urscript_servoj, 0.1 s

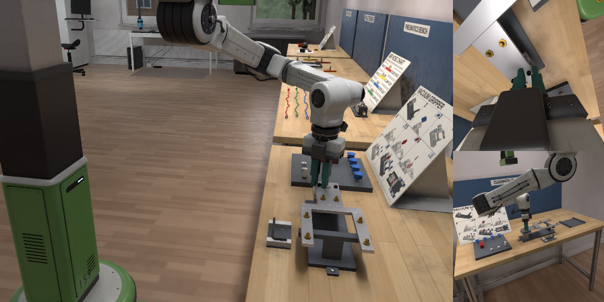R joints -71 71 106 117 -66 -85 62, 665 47 93, 0 -1 -100, -93 37 0, 16. Torso joints 540. Base. Camera 583 -906 528, -16 92 -36, 98 18 2
servoj([-1.2415, 1.2414, 1.8532, 2.0453, -1.1493, -1.4779, 1.0804])
rq_move(210)
set_torso([0.540])
set_base([0.000, 0.000, 0.0000])

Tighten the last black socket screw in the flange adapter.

servoj([-1.2718, 1.1525, 1.7977, 2.0494, -1.0982, -1.5739, 0.6195])
set_base([0.000, 0.000, -0.0002])
